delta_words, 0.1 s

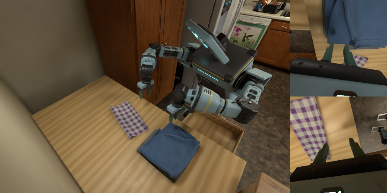R -15 711 758, -9 99 -6, 77 11 62, 61. L 157 705 540, -8 99 -6, -78 -10 -62, 30. Base. Camera 1644, -1 69 72, 100 2 0

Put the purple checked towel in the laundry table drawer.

R right 1 up 1 away 1 L right 1 up 1 away 1 tipaway 0 B535486464
